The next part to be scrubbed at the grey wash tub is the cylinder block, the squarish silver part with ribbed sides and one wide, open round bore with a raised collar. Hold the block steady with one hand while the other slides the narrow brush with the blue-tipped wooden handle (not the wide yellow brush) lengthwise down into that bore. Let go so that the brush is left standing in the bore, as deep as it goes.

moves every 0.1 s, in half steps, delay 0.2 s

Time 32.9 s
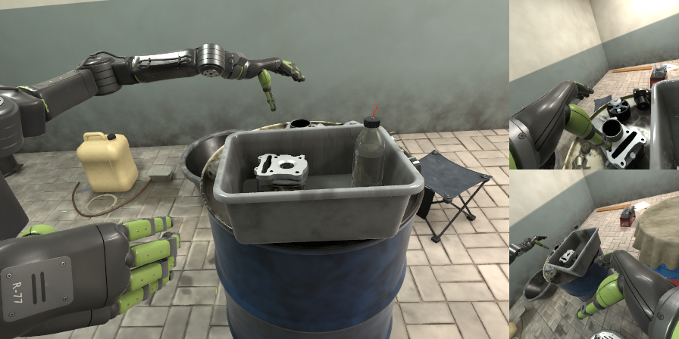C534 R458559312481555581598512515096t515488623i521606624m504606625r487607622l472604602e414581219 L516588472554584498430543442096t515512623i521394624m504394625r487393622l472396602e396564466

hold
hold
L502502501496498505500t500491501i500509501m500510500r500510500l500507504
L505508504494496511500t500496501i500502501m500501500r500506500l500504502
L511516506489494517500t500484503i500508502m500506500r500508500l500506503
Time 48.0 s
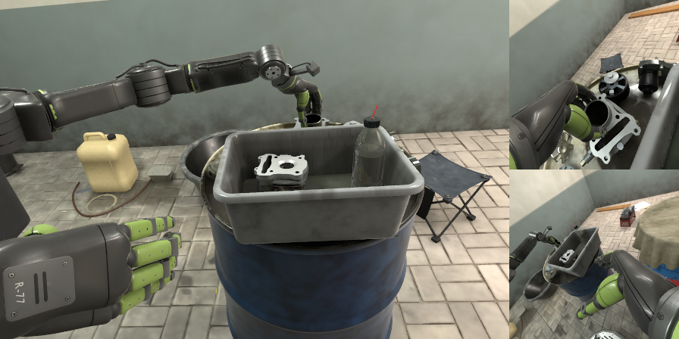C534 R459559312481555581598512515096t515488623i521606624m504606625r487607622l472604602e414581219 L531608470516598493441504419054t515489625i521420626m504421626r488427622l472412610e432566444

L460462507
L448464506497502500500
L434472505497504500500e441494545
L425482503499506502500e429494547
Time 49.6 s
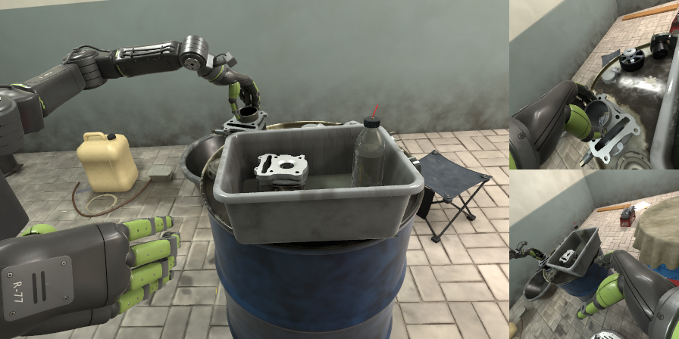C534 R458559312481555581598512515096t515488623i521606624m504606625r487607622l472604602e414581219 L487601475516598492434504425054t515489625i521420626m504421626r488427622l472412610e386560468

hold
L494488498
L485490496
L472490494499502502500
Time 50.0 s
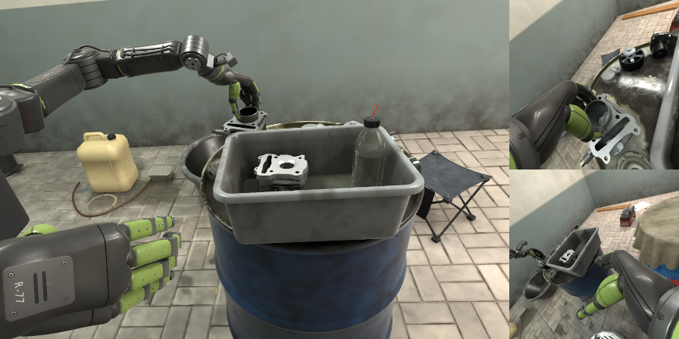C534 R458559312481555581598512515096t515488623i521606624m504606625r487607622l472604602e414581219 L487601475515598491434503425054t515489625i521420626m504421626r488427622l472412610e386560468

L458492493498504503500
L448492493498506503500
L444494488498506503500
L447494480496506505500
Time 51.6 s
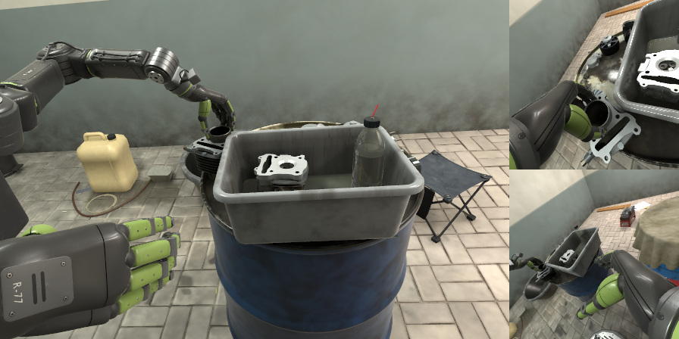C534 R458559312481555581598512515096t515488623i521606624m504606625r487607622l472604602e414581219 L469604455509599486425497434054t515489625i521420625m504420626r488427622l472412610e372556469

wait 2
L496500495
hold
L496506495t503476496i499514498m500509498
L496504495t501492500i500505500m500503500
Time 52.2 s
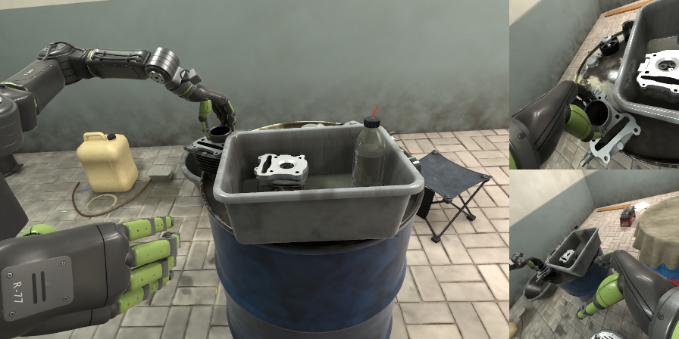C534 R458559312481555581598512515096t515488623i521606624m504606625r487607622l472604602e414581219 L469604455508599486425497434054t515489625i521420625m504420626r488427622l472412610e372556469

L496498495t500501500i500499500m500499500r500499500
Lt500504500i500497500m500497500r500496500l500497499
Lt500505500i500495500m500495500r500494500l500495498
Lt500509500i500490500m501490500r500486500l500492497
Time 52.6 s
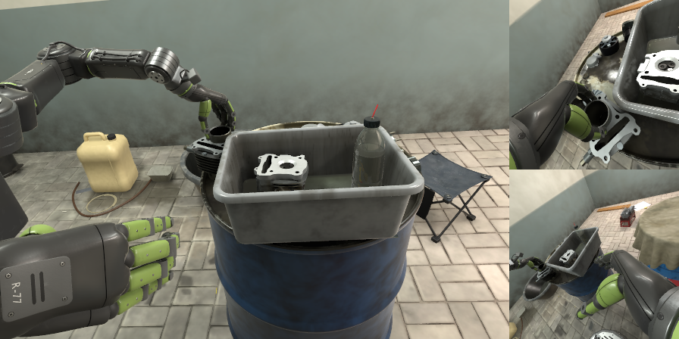C534 R458559312481555581598512515096t515488623i521606624m504606625r487607622l472604602e414581219 L469604455508599486425497434057t515491625i521418626m504419626r488427622l472412610e372556469

Lt500506499i500490499m501490499r500486500
Lt500502499i500495499m501494499r500489500l500497499
Lt500499500i500501500m500500499l500502501
L497498500m500502500
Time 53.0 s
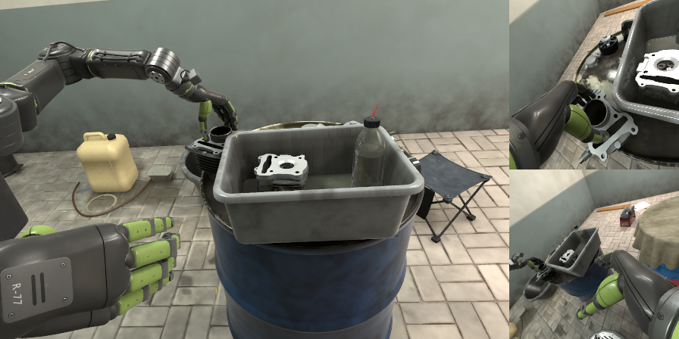C534 R458559311481555581598512515096t515488623i521606624m504606625r487607622l472604602e414581219 L469605455508599485425496434075t515498624i521408625m504408625r488412622l472405607e373556469

L498500503
hold
hold
L498480499t500503500i500497500m500498500r500497500l500497499
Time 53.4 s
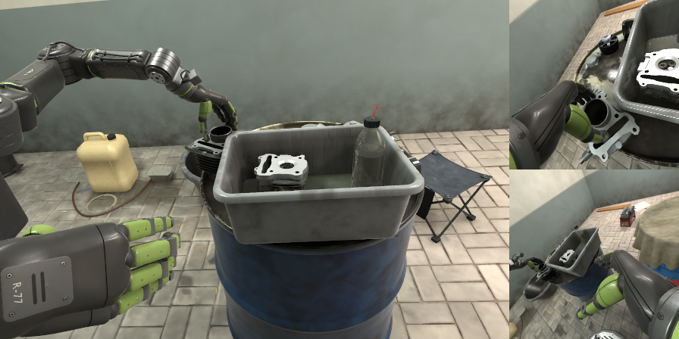C534 R458559312481555581598512515096t515488623i521606624m504606625r487607622l472604602e414581219 L469605455508599485425496434073t515497624i521410625m504409625r488409622l472408608e372556469

L498464499501500498500t500506500i500494500m500494500r500493500l500495498
L499456494501502498500t500508500i500492500m500492500r500491500l500493497
L502452491501504498500i500494500
L508448486502512497500
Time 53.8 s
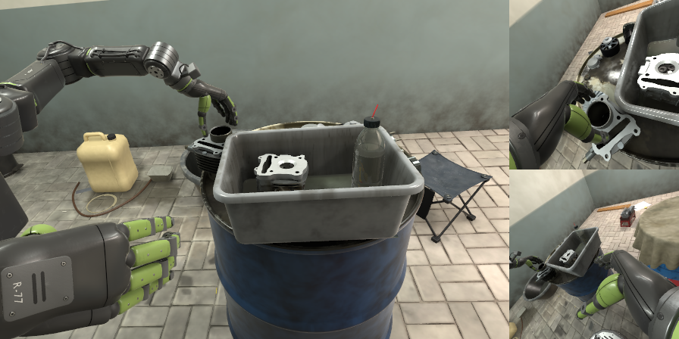C534 R458559312481555581598512515096t515488623i521606624m504606625r487607622l472604602e414581219 L469600456508599486425497434081t515501624i521405626m504405625r487405622l472404607e372556469

L516442479504520495500
L519440475505524494500
L517444475505522494500
L511464483502514497500
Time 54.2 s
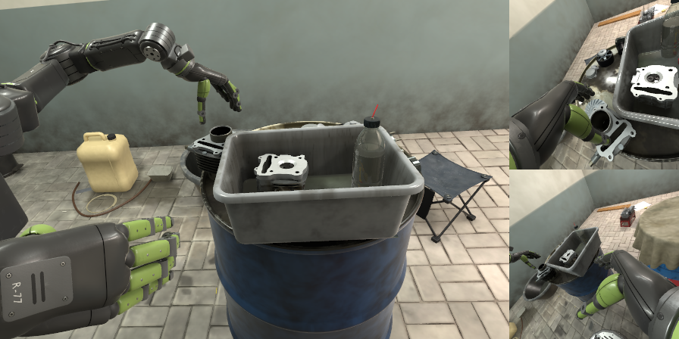C534 R458559312481555581598512515096t515488623i521606624m504606625r487607622l472604602e414581219 L472589452510599487418500443090t515506624i521401626m504401625r487400622l472401605e374556469

hold
hold
hold
L497496498
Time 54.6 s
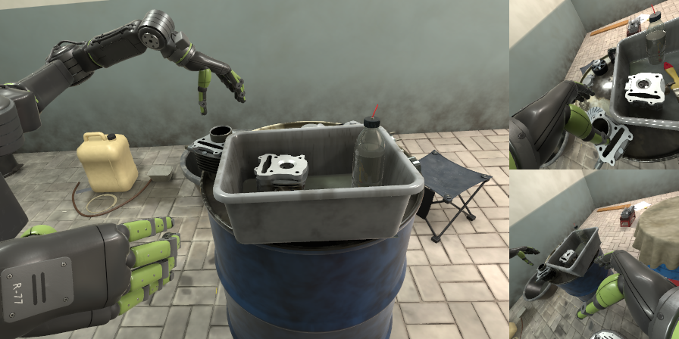C534 R458559312481555581598512515096t515488623i521606624m504606625r487607622l472604602e414581219 L474583450510599487413503450090t515506624i521401626m504401625r487400622l472401605e378557469

hold
Lt500501500i499499500m500506500r500502500
Lt500503499i497497499m500525494r500519498l501508503
Lt501505499i496495499m501548473r501548483l503535503
Lt501505499i496495499m502546457r502555458l507557483
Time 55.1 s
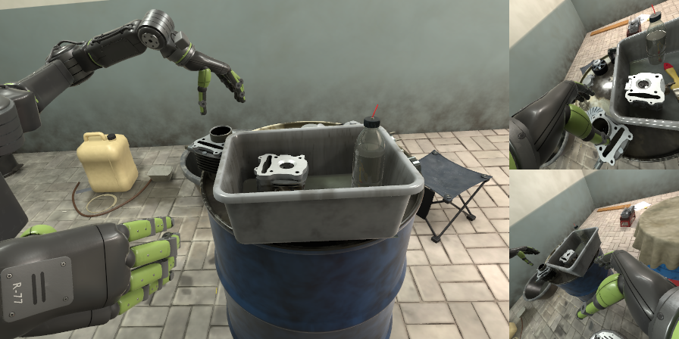C534 R458559312481555581598512515096t515488623i521606624m504606625r487607622l472604602e414581219 L474583450510599487414502450089t515506624i520400625m504405625r488402622l472401605e378557469

Lt500504499i497497499m502527461r502536451l506549457
Lr502513466l504523454
Lm500503492
Lm500500495r500500498l500500493
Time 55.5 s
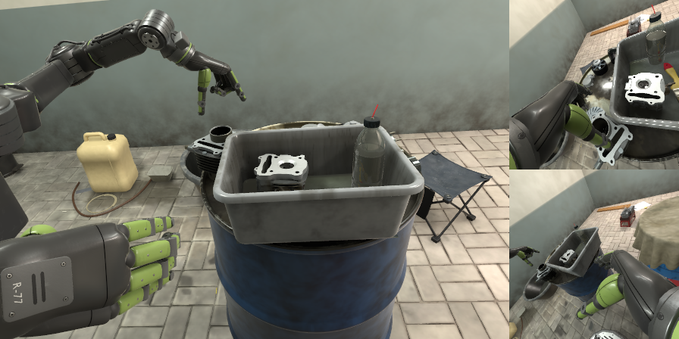C534 R458559312481555581598512515096t515488623i521606624m504606625r487607622l472604602e414581219 L474583450510599487414503450071t515512623i516396624m506456581r490460576l480462578e378557469

Lr500499496l500500497
Rt505503501i501504499m500501500 Lr500500498
Rt529521502i504516492m500511498r499504499 Lr500500498
Rt553554491i509530481m501529491r497517493l495505497 Lr500500498
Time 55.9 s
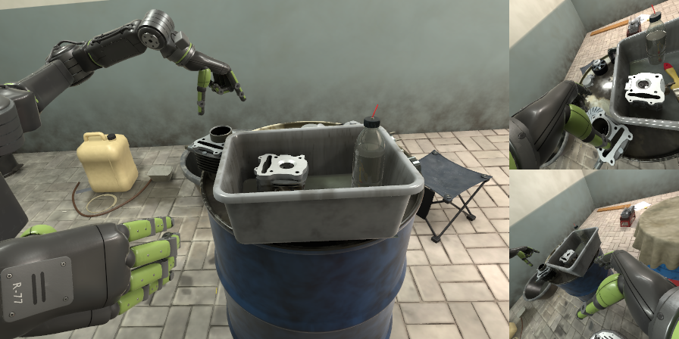C534 R458559312481555581598512515096t515488623i521606624m504606625r487607622l472604602e414581219 L474583450510599487414503450071t515512623i515395624m506456575r490460568l479462561e378557469

Rt550582470i511535473m501537484r494526487l489509493
Rt527574464i509525478m502533481r492532478l486515487 Lr500500499
Rt502547473m501521483r493524479l486513486
Rt495521487i502505493m501512487r495514485l489509489
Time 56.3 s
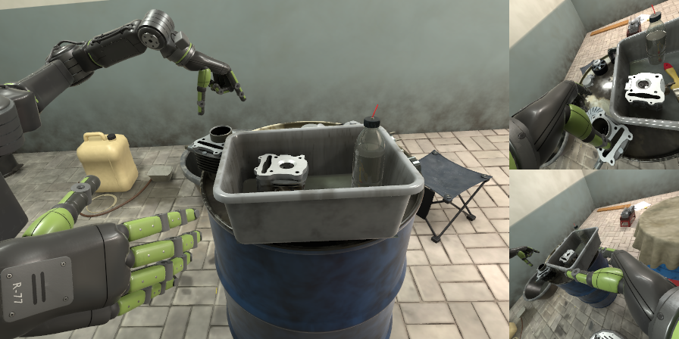C534 R458559312481555581598512515072t575552608i531638604m505640614r483628612l465610599e414581219 L474583450510599487414502450071t515512623i515395624m506456574r490460566l479461560e378557469

Rt495510494
Rt497505497l497504494
R498498499i499496505m500494507r501493508l500497503 L500496497501502498500t500488501i499507501
R499500504498498496500i499491509m500488513r502488513l502493507 L503494490502510497500t500483501i499512501
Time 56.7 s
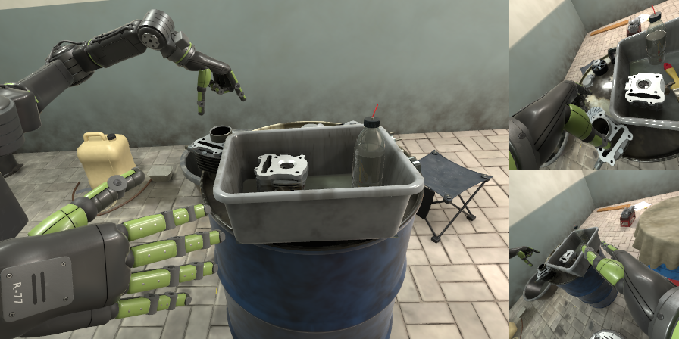C534 R458559312481555581598512515049t571586587i534644596m506657598r477648594l452621586e414581219 L474583450510599487414502450071t515512623i515395624m506456574r490460566l479461560e378557469

R500500513494496491500r502488512 L509490482504520495500t500484501i500512501
R503502520490492487500i499491508m500487511r502485512l501495504 L516484472504532491500t500486500
R503502525489490484500i498483511m500482513r502481513l501496503 L521480466506540489500t500486500i500508499
R505502526489490482500i497481512m500478513r502479512l501495503 L523478460507546488500t500487500i500510499
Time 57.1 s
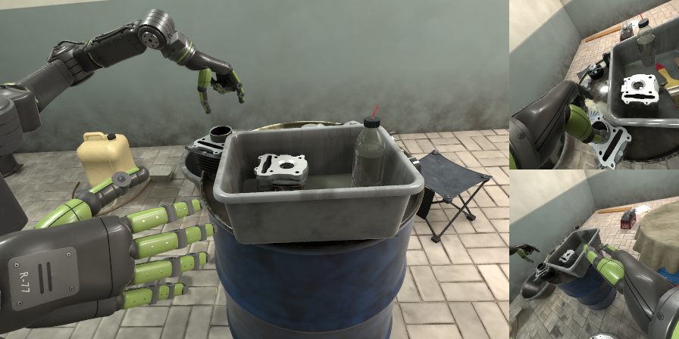C534 R459559314482558579598508517038t569588586i533635605m506646610r479635607l454613595e416581220 L476582447512599488409506460048t515495624i515409626m506456574r490460566l479461560e378557469

R504502528487490480500i499491505m500489507r501488506l501494503 L524478458508550486500t500489500i500510500
R503502530486490482500i499491504m500490504r501493503l502493502 L524478458508550486500t500491500i500512500
R503502530486490482500l502492502 L525478457508548486500t500492500i500512500
R504504531487490480500t499500500i500499501m500499500l498507494 L525480457508550486500t500501500
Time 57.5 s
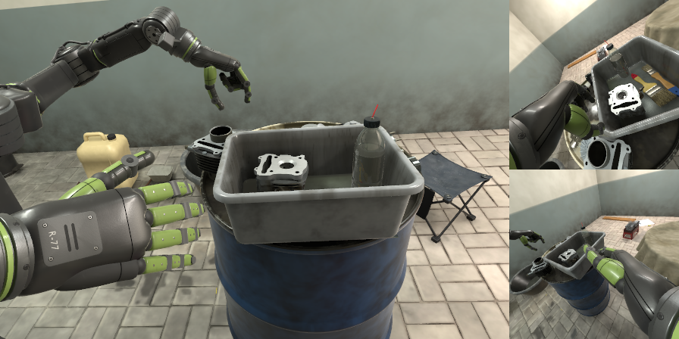C534 R461561320484568572597497525019t569588586i530618616m506626624r481614619l456603602e422580225 L482578439516598488401516496028t515480624i515420625m506456574r490460566l479461560e381557469

R504504531487490480500t498502500i499497501m500496502r501497501l500499500 L525484457508550486500t501494499i501508499m500500499r500500499l500500499
R503504530487490480500t500500501i500499500m500499501r500500499l501496502 L527486458508550486500t500498500i500504500m500501500r500499500l500499500
R503502530487490480500r500501500 L527488458508550486500t501492498i501508498m500500499r500500499l500500499
R504504528487490480500t500499500 L525490457508550486500t501482495i502518495m500500497r500500497l501499498
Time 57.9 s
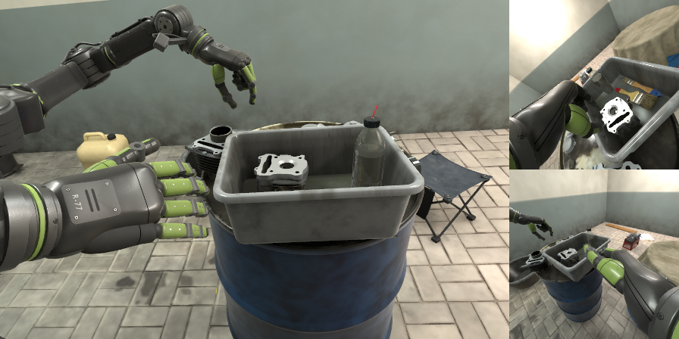C534 R462562327489577563593486533013t568588586i530613618m506620626r482611621l456602601e428578231 L489574429521597487409524534016t515475624i515432625m506456574r490460566l478461559e388559468

R504504528487488480500 L525492457508550486500t500497500i500503500m500499500r500501500l501500500
R504502531487488480500l500499500 L528496456508550486500t501493499i501506499m500500499r500500498l500500499e555498484
R503502530487490480500 L528500456508550486500t499511503i498489503m500500502r500500502l500500502e557496478
R501504526488492483500 L528502456508550486500e565504471
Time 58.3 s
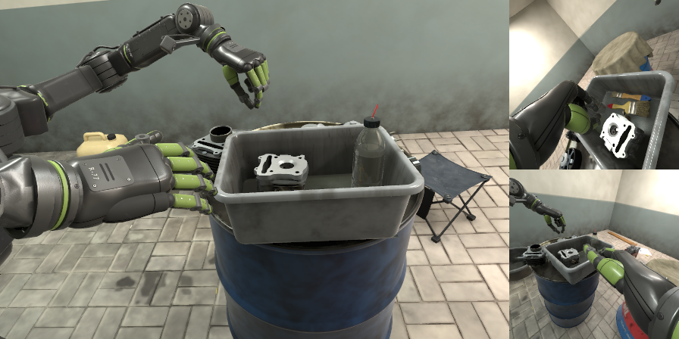C534 R464564334496584553587477543013t568588587i530613618m506620626r481613620l458596604e432576236 L495573420525595483432530567000t516464622i516442623m506456572r490460565l479461558e400561465

R501504521491492486500 L527508455508550486500
R501500516494494488500 L529512455508550486500
R500500510496496492500 L529520455510548487500
L531530453510548487500
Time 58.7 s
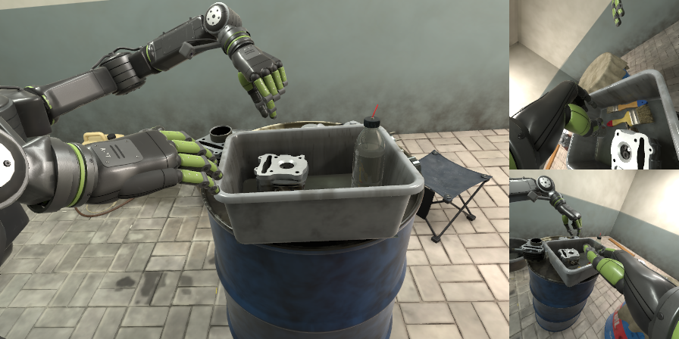C534 R465565339503589546581471551014t568587586i530613618m506620626r481613620l458596604e436574242 L502575410527594478466530589013t515473624i515434625m506456574r490460566l479461560e413562459

R497498500498500499500 L531540453508550486500
R497496498 L532554451508548486500
L529566455508544489500
L523570463507534490500
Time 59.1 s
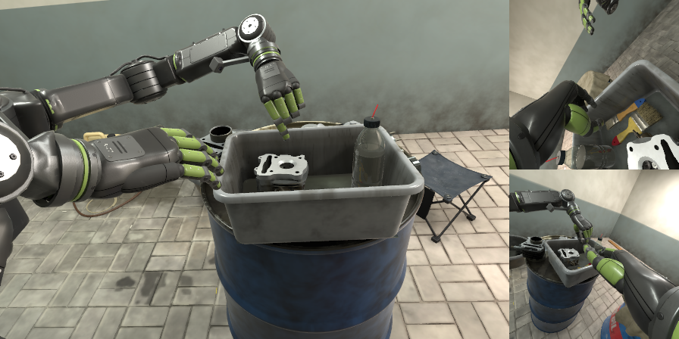C534 R466565341505590544579470553014t568587586i530613618m506620626r481613620l458595604e437573243 L510583400527592473504527596014t515473624i515433625m506456574r490460566l479461560e429564447

L517562471506524492500e532508454
R496498499 L512546481504516495500
L507528488502510497500
L500514493
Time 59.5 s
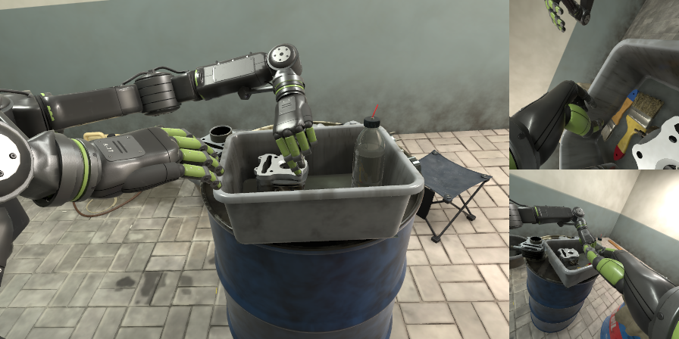C534 R466565340505590544580470553014t568587586i530613618m506620626r481613620l458595604e437573243 L515598392526592471529521593014t515473624i515433625m506456574r490460566l479461560e439568435

L498502496
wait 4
R495498496 L498496496
R495496496
hold
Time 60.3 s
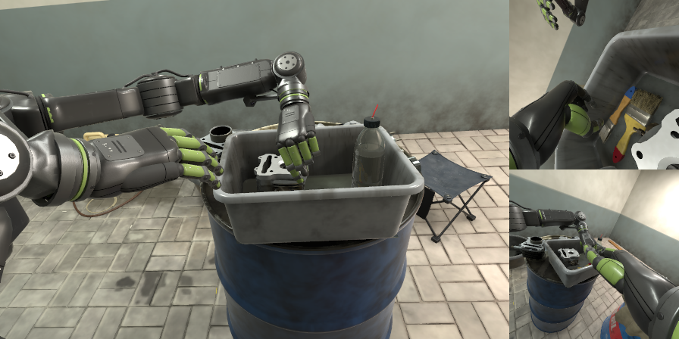C534 R466565340505590544579470553014t568587586i530613618m506620626r481613620l458595604e437573243 L516601391526592471532521593014t515473624i515433625m506456574r490460566l479461560e441568431

L497496498
hold
Lt500501500i500498500
L498506493t500502500i500497500
L499518484
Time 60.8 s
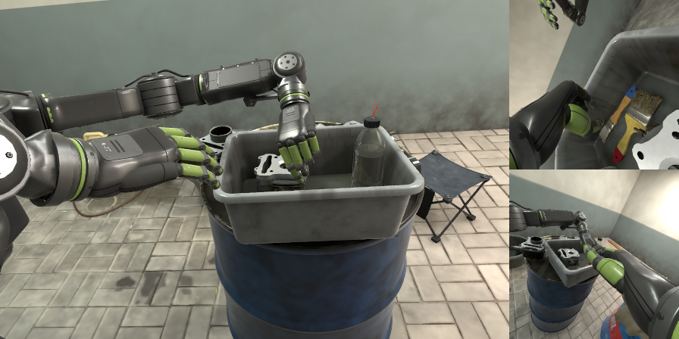C534 R465565340505590544579470553014t568587586i530613618m506620626r481613620l458595604e437573243 L516601391526592471532521593014t515473624i515433625m506456574r490460566l479461560e441568431

L499534474500496500500
L500548467498494499500
L501556466498494499500
R497498498 L501560466500494500500
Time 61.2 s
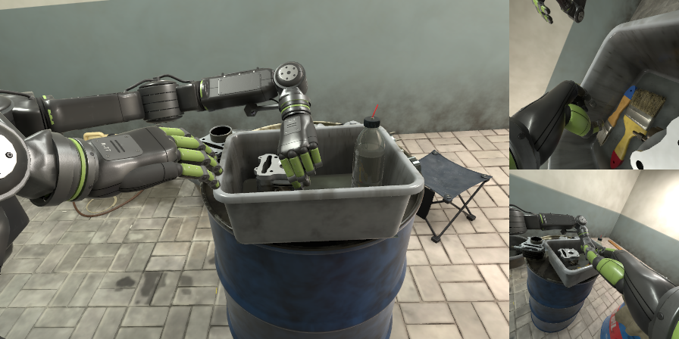C534 R465565340505590544579470553014t568587586i530613618m506620626r481613620l458595604e437573243 L516607387526592471530521593017t515475624i515431625m506456574r490460566l479461560e441571430

L501554473
L499544482501498498500
L498536486
L495528486i499496501m500500501
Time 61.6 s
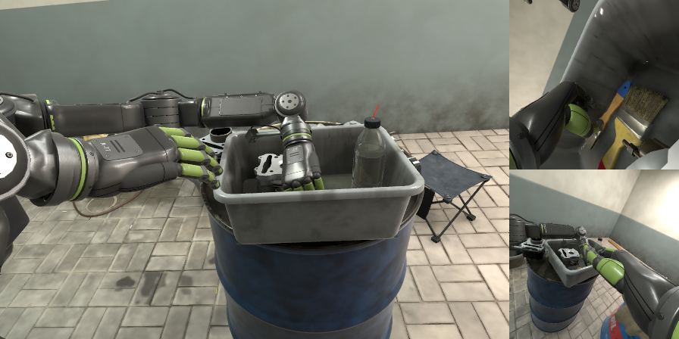C534 R465565340505590544579470553014t568587586i530613618m506620626r481613620l458595604e437573243 L517619382527592472527521594015t515475624i515434625m507457573r490460566l479461560e441578429

L495522486i499495501
L498518486i499494501m499499502
L498514486i499493501
R498498499 L497506490i499493501
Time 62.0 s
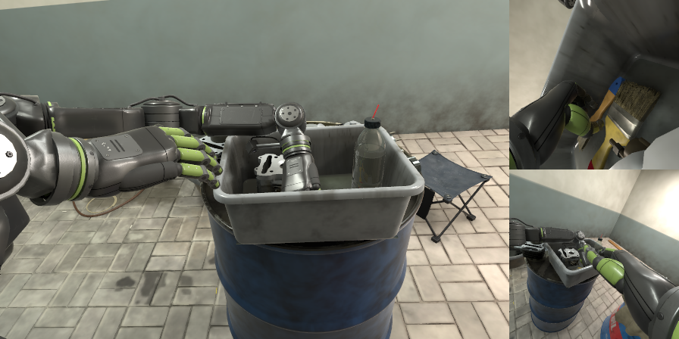C534 R465565340505590544580470553014t568587586i530613618m506620626r481613620l458595604e437573243 L517625382528592471527521594014t515475624i515434625m507458573r490460566l479461560e440581428

Li500493501
Li500493501m500498502
Li500493500
R498498496 L496502492i499493500
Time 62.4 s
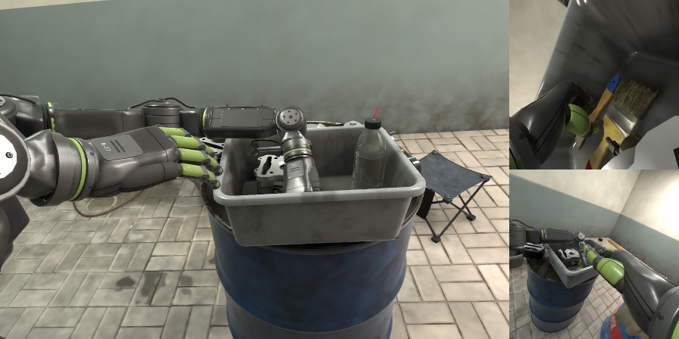C534 R465565340505590544580470553014t568587586i530613618m506620626r481613620l458595604e437573243 L517626381528592471527521594016t515475624i515433625m506457574r490460566l479461560e441582427

Li499493500
L496504489i499493501
L496504489t501499500i500492501
L493504492504492501500t500498500i500499500m500500499
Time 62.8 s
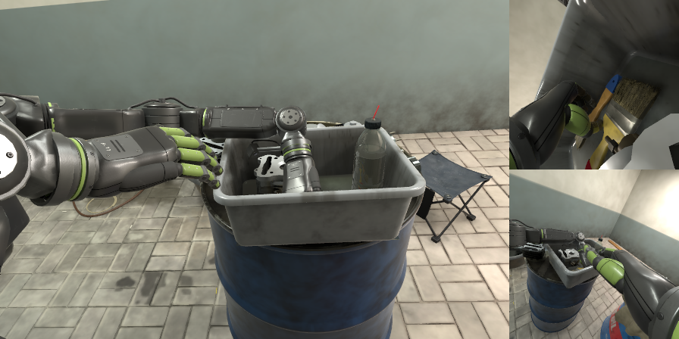C534 R465565340505590544579470553014t568587586i530613618m506620626r481613620l458595604e437573243 L517626381528592472526521594017t515475624i515431625m506456575r490460566l479461560e440582427

L491506496510482500500t501493499i501506499m500501497r500500498l500500498
R497498498 L488506499514474498500m500500497r500500497
L488506503514472498500m500500497l500500497
L490506503510478500500m500500497r500499498
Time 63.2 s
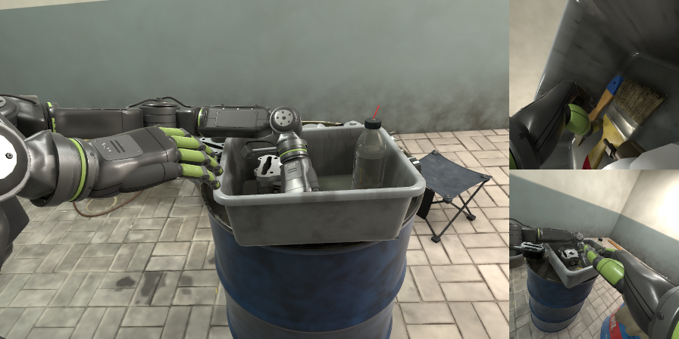C534 R465565340505590544580470553014t568587586i530613618m506620626r481613620l458595604e437573243 L517627382531592478518518597011t515471624i515434624m506456573r490460565l479460559e438583431

L496500499t500496499i500503499m500500497r500499498l500500498
L497502498t500495499i500504499m500500497r500499498l500499498
R498498496 L497504500t500493499i500505499m500500497r500500497
L497506500t501493499i501506499m500500497l501499498
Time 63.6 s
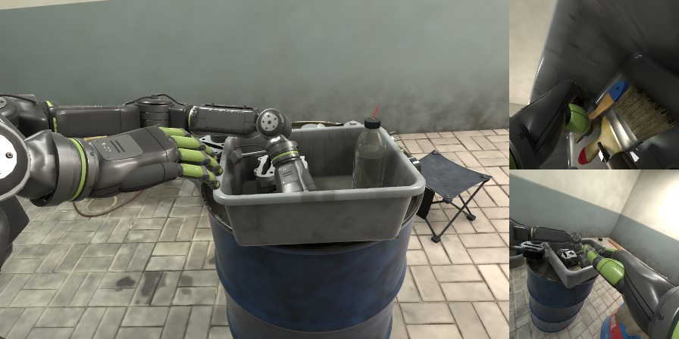C534 R465565340505590544579470553014t568587586i530613618m506620626r481613620l458595604e437573243 L516628383533593486505512599006t515468623i516438624m506456569r490459562l478460556e434583437

L497510500t501492498i501508498m500500497r500500497l501499498
Lt502491497i502510497m500500497l500499498
L498510499t503490497i502512497m500499498r499499498l500499498
L498510499t503489497i502513496
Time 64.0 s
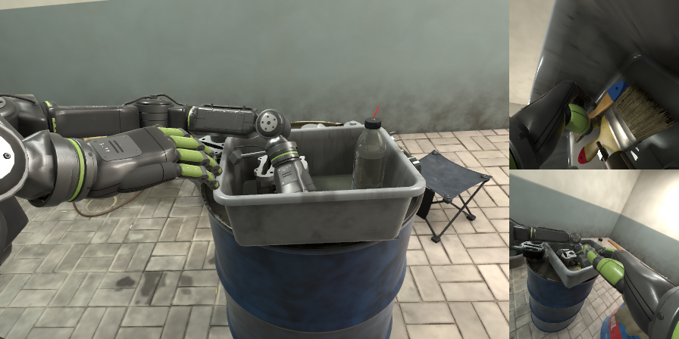C534 R465565340505590544579470553014t568587586i530613618m506620626r481613620l458595604e437573243 L515628383534593487505512599005t514466623i516438624m506456566r490459559l479459553e433583437

R498498499 Lt503488497i502514496m500499499r500499499l500500499
Lt503487496r500499499l500500499
hold
hold
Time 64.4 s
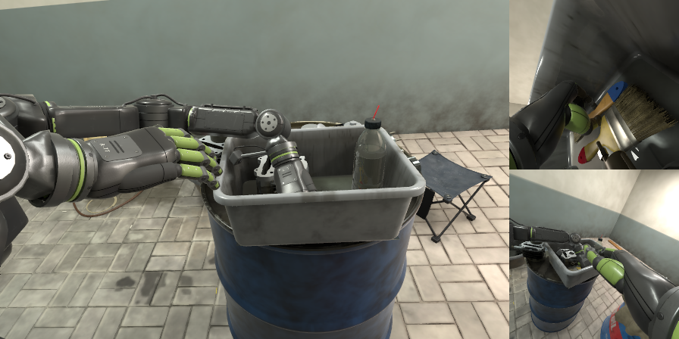C534 R465565340505590544580470553014t568587586i530613618m506620626r481613620l458595604e437573243 L516628383534593487505512599005t515466623i516438624m506455564r490458557l478458552e434583437

L497506500
L497502500
L497494500
L496486502
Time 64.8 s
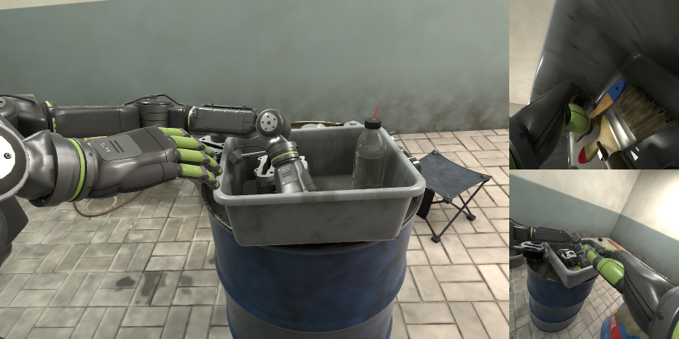C534 R465565340505590544579470553014t568587586i530613618m506620626r481613620l458595604e437573243 L516628383534593487505512599005t515466623i516438625m506455563r490458557l478458551e434583437

L498476503
L498462503
L492438507496496502500
L489414512494492505500
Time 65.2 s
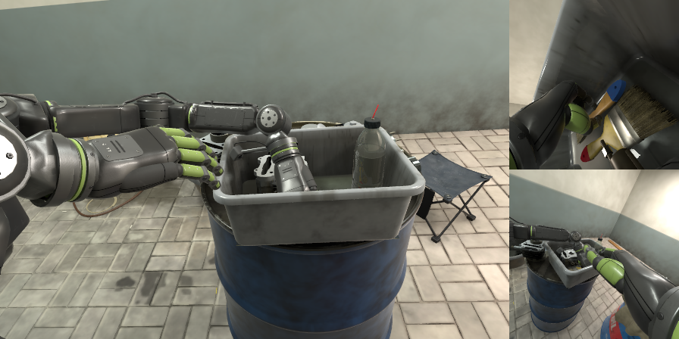C534 R465565340505590544579470553014t568587586i530613618m506620626r481613620l458595604e437573243 L516625384533593487505512599005t516466623i516439625m506455563r490458557l478458551e434582437

L488400516492492507500
L486398515492492507500e498456516
L486400515491490508500
L487400518488488509500
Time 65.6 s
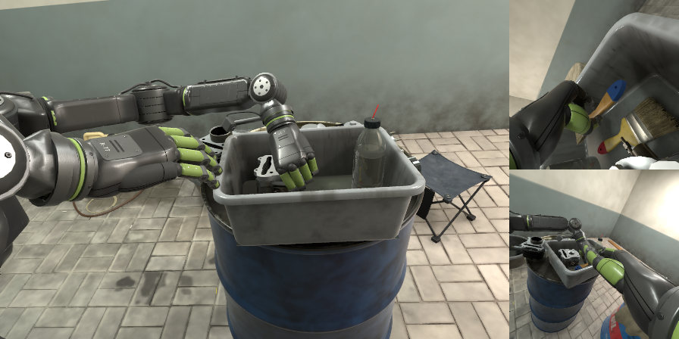C534 R465565340505590544579470553014t568587586i530613618m506620626r481613620l458595604e437573243 L514606387530594484500517599005t516466623i516439625m506455563r490458557l478458551e432576441

L482402527484484511500
L478406536479478517500
L475420546474474521500
R496498502 L474434551470470523500
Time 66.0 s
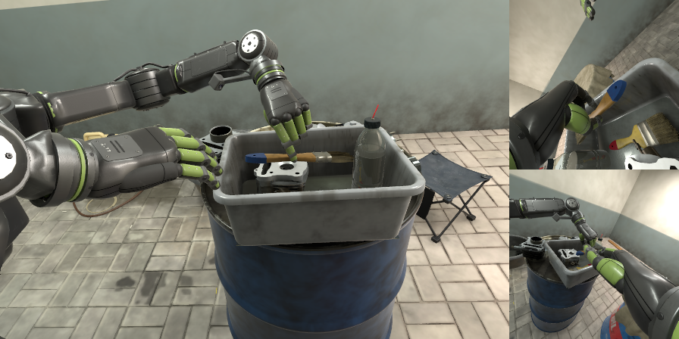C534 R465565340505590544579470553014t568587586i530613618m506620626r481613620l458595604e437573243 L510585392525594477486526595005t516466623i516439625m506455563r490458557l478458551e430568445

R494502518501496496500 L471450551469468524500e457490537
R488506539500492493500 L471460551469468524500
R481508561503490490500 L471466551469468524500
R478510579502488487500 L471470551471468525500
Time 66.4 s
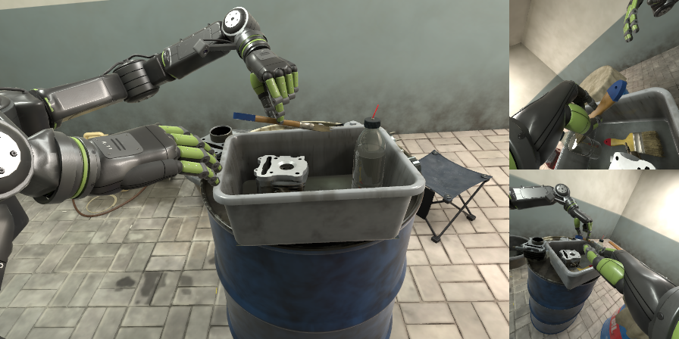C534 R465565343505589544578468554014t568587586i530613618m506620626r481613620l458596604e438573244 L504572403516591461459542581005t516466623i516439625m506455563r490458557l478458551e423565452

R475514592502484484500 L470474553471468525500
R473514598502482484500e522514577 L469476554469468524500
R472514599503484482500e517514586 L466480555469470524500
R472514599502484481500e514510581 L464480553470470523500
